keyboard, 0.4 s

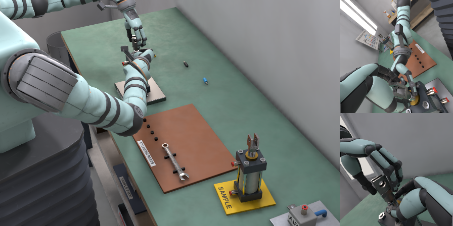R -141 882 1458, -53 31 79, 83 0 55, 6, tips 13 27 104, 14 53 105, 5 38 53. L -144 839 1459, 0 100 0, -63 0 78, 40, tips 12 -13 105, 18 -66 106, 3 -66 105. Base. Camera 1066, -2 62 78, 100 3 0

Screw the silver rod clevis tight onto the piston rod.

R> x6 L> d3 r1 k1 q45
